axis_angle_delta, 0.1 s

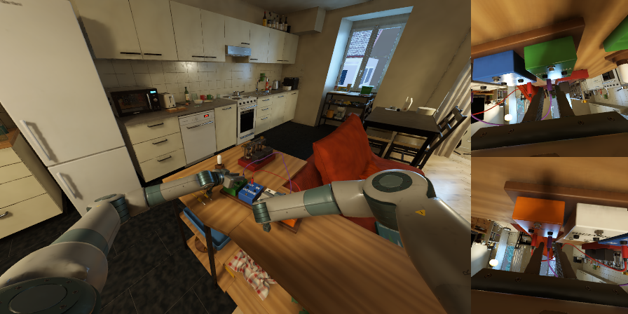R 746 56 105, 87 -24 -43, 26 97 0, 28. L 801 329 106, 86 -27 -43, 30 95 0, 28. Base. Head 25 29. Camera 139 42 646, 78 37 -50, 43 -90 0

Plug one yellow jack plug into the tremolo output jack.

right position: -2.6 0.7 4.8; rotation: -0.92 0.18 -0.35 0.1; gripper: 3.2
left position: -2.6 0.7 4.8; rotation: -0.15 0.26 -0.96 0.4; gripper: 3.2
